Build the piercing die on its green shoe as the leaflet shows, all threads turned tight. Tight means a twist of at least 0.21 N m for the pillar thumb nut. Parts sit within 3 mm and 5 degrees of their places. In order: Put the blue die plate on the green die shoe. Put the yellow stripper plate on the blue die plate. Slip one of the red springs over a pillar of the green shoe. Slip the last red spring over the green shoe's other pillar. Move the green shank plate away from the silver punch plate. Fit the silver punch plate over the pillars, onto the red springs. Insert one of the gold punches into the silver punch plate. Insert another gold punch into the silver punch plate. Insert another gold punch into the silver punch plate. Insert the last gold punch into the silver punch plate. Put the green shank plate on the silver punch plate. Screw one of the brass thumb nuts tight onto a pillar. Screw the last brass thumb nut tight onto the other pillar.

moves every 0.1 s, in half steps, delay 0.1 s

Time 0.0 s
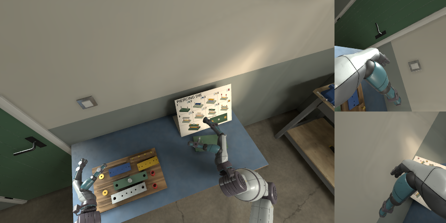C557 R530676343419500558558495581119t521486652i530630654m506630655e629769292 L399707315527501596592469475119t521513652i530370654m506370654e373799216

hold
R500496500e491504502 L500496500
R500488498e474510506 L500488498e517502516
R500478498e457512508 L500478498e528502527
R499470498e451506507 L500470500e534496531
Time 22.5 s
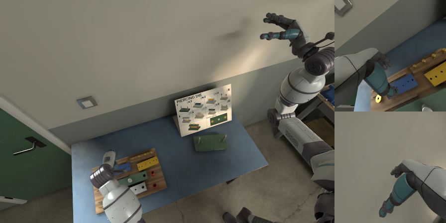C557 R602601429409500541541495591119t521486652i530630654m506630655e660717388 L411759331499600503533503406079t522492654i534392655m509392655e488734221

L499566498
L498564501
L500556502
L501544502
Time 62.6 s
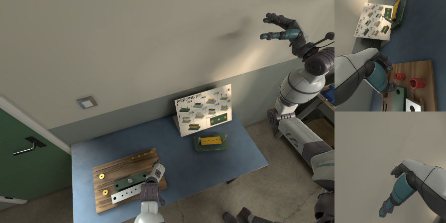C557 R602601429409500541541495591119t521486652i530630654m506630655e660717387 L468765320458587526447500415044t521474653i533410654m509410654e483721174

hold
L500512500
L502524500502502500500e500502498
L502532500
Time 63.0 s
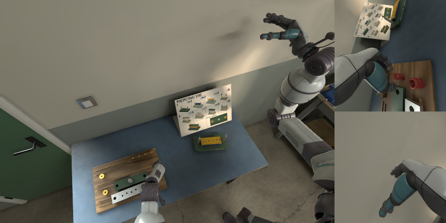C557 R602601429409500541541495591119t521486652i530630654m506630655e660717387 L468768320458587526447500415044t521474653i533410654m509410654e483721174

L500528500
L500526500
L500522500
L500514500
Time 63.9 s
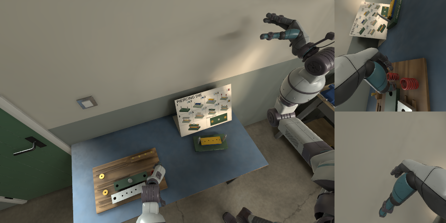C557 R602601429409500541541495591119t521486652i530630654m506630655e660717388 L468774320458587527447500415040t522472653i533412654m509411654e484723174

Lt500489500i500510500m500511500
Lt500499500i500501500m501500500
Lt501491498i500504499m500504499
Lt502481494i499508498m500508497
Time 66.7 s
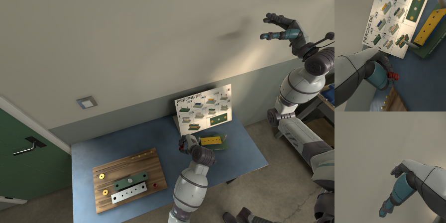C557 R602601429409500541541495591119t521486652i530630654m506630655e660717388 L518747355451587501500500400019t522460652i533421654m509421654e501745235

L586464562500474502500
L588464562500474500500e560488625
L586466560500474500500
L574480551500476500500t502476492
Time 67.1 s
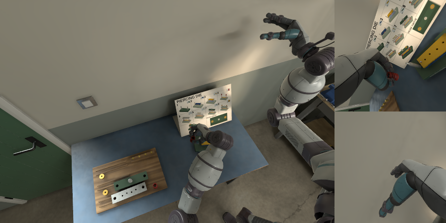C557 R602601429409500541541495591119t521486652i530630654m506630655e660717388 L536739367451587491519501402019t522460652i533421654m509421654e513744261

L558498541500482502500
L535518525500490502500
L516532512
L503528503
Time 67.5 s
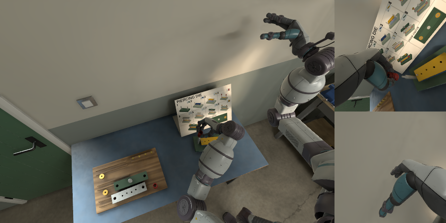C557 R602601429409500541541495591119t521486652i530630654m506630655e660717388 L545742373452587486528500404019t522460652i533421654m509421654e522744270

L500514500
hold
hold
hold
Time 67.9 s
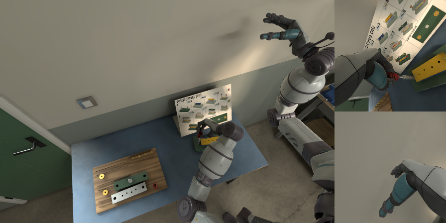C557 R602601429409500541541495591119t521486652i530630654m506630655e660717388 L545744373452587487527500404019t522460652i533421654m509421654e522745269

hold
hold
L499504496506500493500
L497508495511500488500
L498512493511500488500
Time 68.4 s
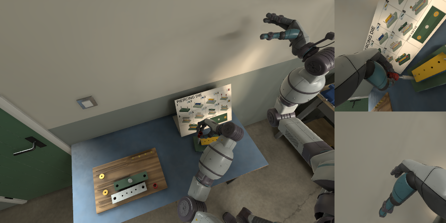C557 R602601429409500541541495591119t521486652i530630654m506630654e660717388 L545744372454588489527502404019t522460652i533421654m509421654e522747266

L497514495508500492500
L499522498
L500526500
L502528500e498506489
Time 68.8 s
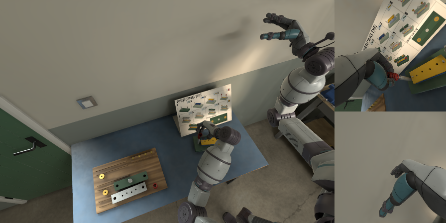C557 R602601429409500541541495591119t521486652i530630654m506630655e660717388 L544748372459591493527505404019t522460652i533421654m509421654e523750262

L500528500
L500536500
L500548500
L500560500
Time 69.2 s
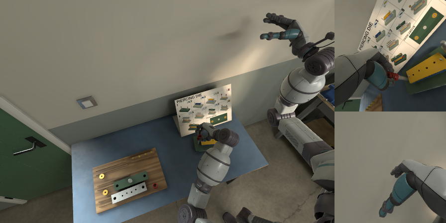C557 R602601429409500541541495591119t521486652i530630654m506630655e660717388 L545755372459591493527505404019t522460652i533421654m509421654e523753259

L498564500
L500556500
L500542500e502510484
L500530500e499504487
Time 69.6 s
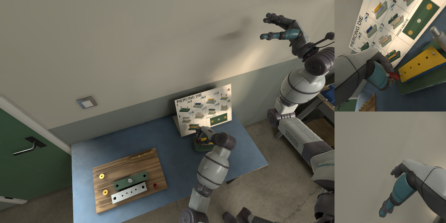C557 R602601429409500541541495591119t521486652i530630654m506630655e660717388 L544767372458591493527505404019t522460652i533421654m509421654e524756255

L500522500
L500512500
hold
hold
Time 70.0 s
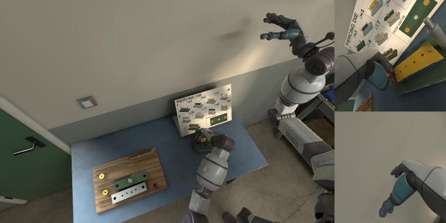C557 R602601429409500541541495591119t521486652i530630654m506630654e660717387 L544770372458591493527505404019t521460652i533421654m509421653e524756253

L500500500
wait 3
Lt502479493i499511496m500509497
Lt501491498i500505499m500504499
Lt500501500i500499500m499500500
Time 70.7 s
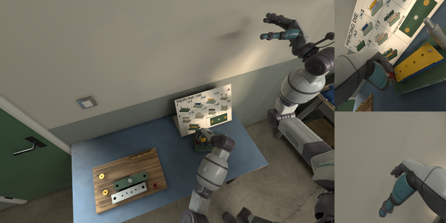C557 R602601429409500541541495591119t521486652i530630654m506630655e660717387 L544770372458591493527505404019t521461653i533421654m509421654e524756253

Lm500499500
Li499499500
Lt500500499i500499500m500499500
Lt500502500i500498500m500498500
Lt500504500i500496500m500496500
hold
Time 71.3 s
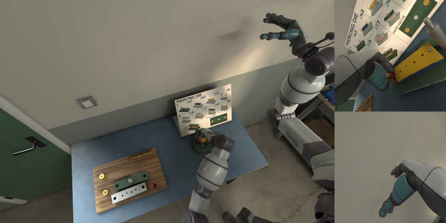C557 R602601429409500541541495591119t521486652i530630654m506630655e660717387 L544770372458591493527505404025t521464652i533419654m509418654e524756253

Lt500503500i500498500m500498500
L500498500t500502500
L500478500t500503500i500498500m500499500
L500452500m500498500
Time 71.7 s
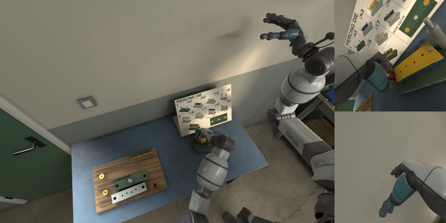C557 R602601429409500541541495591119t521486652i530630654m506630655e660717387 L544770372458591493527505404031t521467653i533416654m509416654e524756254

L500418500
L500398500t500502500i500499500m500498500e486466540
L488400489500506502500t500505500i500496500m500496500
L472418473500512502500
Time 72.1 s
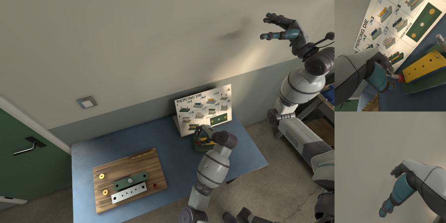C557 R602601429409500541541495591119t521486652i530630654m506630655e660717387 L544753372458591494527506404036t521470653i533414654m509413654e521750260

L449458449498522501500
L430492430498532501500
L419518419498536501500e419496367
L415524416498538501500e419488355
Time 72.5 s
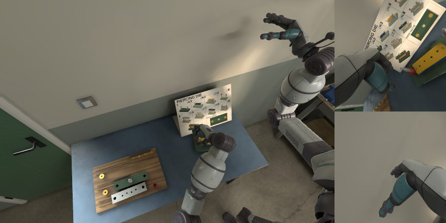C557 R602602429409500541541495591119t521486652i530630654m506630655e660717387 L533746361456590500509505401043t521474653i533410654m509410654e508749243

L415524416497538503500e425478350
L417526416498538501500e432470346
L415524416498538501500
L415524416498538501500
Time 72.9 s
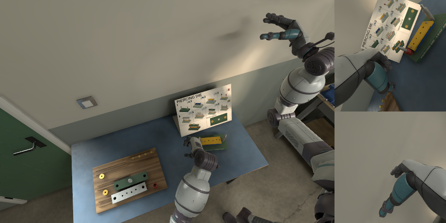C557 R602601429409500541541495591119t521486652i530630654m506630654e660717387 L517750345455589511482503402043t521474653i533410654m509410654e494743213

L414526414500538502500
L413526416500538502500
L413526416500538502500
L415524416500540502500
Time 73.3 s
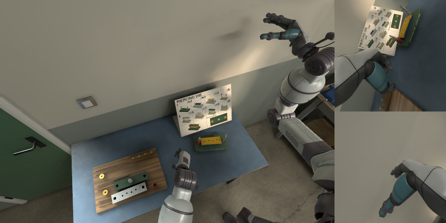C557 R602601429409500541541495591119t521486652i530630654m506630655e660717387 L500755328458588522456501410044t521474653i533410654m509410654e485729183

L413524416500540500500
L411524415500538500500
L411526417500536502500
L414526420500536502500
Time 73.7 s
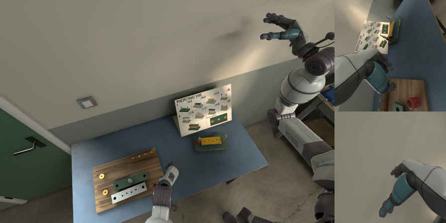C557 R602601429409500541541495591119t521486652i530630654m506630655e660717387 L483759312464587533433501426044t521474653i533410654m509410654e483712163

L436526441500528502500
L463530466500516500500
L487526487
hold
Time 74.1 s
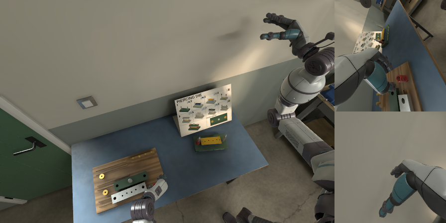C557 R602601429409500541541495591119t521486652i530630654m506630655e660717387 L472765301470587540421500439044t521474653i533410654m509410654e484709157

L498502500
hold
hold
hold
L498514500498500500500
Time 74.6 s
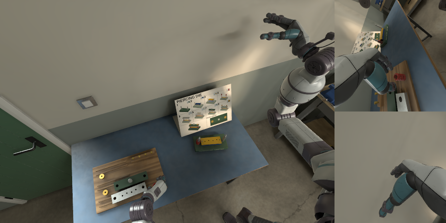C557 R602601429409500541541495591119t521486652i530630654m506630655e660717387 L472765301469587539421500438044t521474653i533410654m509410654e484709157

L498528500
L500534498
L500530498
L500524500
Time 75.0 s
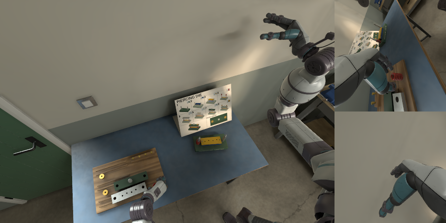C557 R602601429409500541541495591119t521486652i530630654m506630654e660717387 L472771301470587538421500439044t521474653i533410654m509410654e484711158

L500522500
L500514500
hold
hold
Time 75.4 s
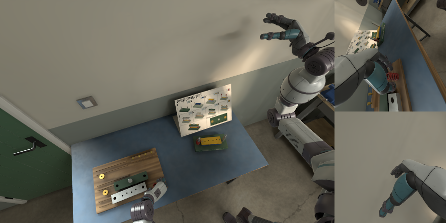C557 R602601429409500541541495591119t521486652i530630654m506630655e660717387 L472774301470587538421500438044t521474653i533410654m509410654e485712158

Lt501499500i500501500m500501500
Lt501495500i500505500m500504500
Lt500492500i500508500m500508500
Lt500490500i500510500m500510500
Lt500491500m500510500
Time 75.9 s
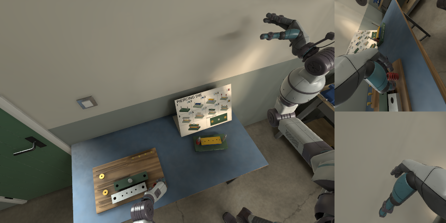C557 R602601429409500541541495591119t521486652i530630654m506630655e660717387 L472774301470587538421500438029t521467653i533418655m509417654e485712158

Lt500497500i500505500m500504500
Lt500503500i500504500m500499500
Lt501491498i500505499m500505498
Lt502477492i499510496m499511495
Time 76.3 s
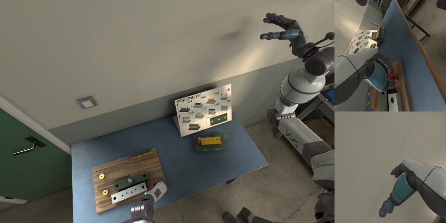C557 R602601429409500541541495591119t521486652i530630654m506630654e660717387 L472774301470587538421500438023t521465653i533423655m509421654e485712158

Lt503474492i498511496m499512495
Lt502480494i498509497m500510496
Lt502480494i498511497m500512496
hold
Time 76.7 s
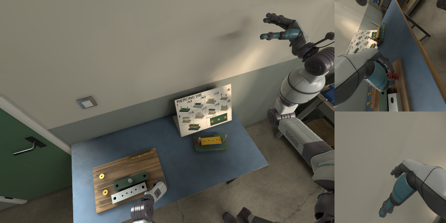C557 R602601429409500541541495591119t521486652i530630654m506630655e660717387 L472774301470587538421500438018t522462652i533424654m509422654e485712158

hold
Lt501481494i499510497m499511496
L500496500t501482495i499509497m499510496
L501476502t501483495i499508497m500509496
L507452506t501484495
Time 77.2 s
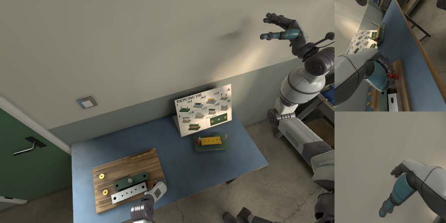C557 R602601429409500541541495591119t521486652i530630654m506630655e660717387 L472774301470587538421500438018t522462652i533424654m508423654e485712158

L528440519500496500500t501483495
L556444534500492500500
L579460550500488500500t501480494i499509497m499510496
L591474559500486500500t502477493i498510497m499512496
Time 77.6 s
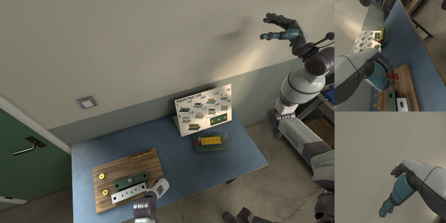C557 R602601429409500541541495591119t521486652i530630654m506630655e660717387 L479763306468587537424499435019t522462652i533424654m509423654e483712161

L596480562500484500500t502476492m499512495
L596480562500484500500t502475492i498512497m499513495
L596480562502486500500t501477492
L596482562502486500500
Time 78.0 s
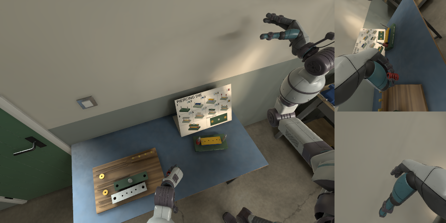C557 R602601429409500541541495591119t521486652i530630654m506630655e660717387 L498759318464587533431499427018t522462652i533424654m509422654e483722175

L596482562500486500500t501479493i499510496m499512495
L596482562500484500500t501481495i499509497m499511496
L596482562500484500500t501483495i499508497m500510496
L599480561502484500500
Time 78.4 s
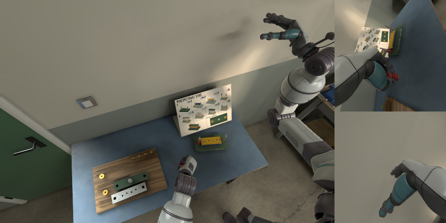C557 R602601429409500541541495591119t521486652i530630654m506630655e660717387 L517755330460587529440499420018t521462653i534425654m508423654e488735195

L599480561502486500500t501484496i498506498
L596480562500486500500t501485496m499509497
L594482562500486500500
L596482562500484500500t501486496i499505498m499508497
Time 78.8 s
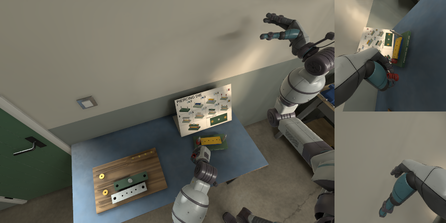C557 R602601429409500541541495591119t521486652i530630654m506630655e660717387 L537751343457587525449500414019t521463653i533425654m509423654e496745220

L599482561500484500500e557524623
L596480562500486500500e559516623
L594480562501486502500
L597484560500486500500t501484495i499506498m500509496
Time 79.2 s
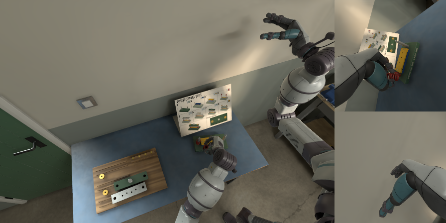C557 R602601429409500541541495591119t521486652i530630654m506630655e660717387 L556747355455587520459500409019t521463653i533425654m508423654e509749244

L596480562502484500500i499507498
L596480562500484500500
L597482560500486500500t501483495
L591484557502488500500t501482495m500510496e573482591
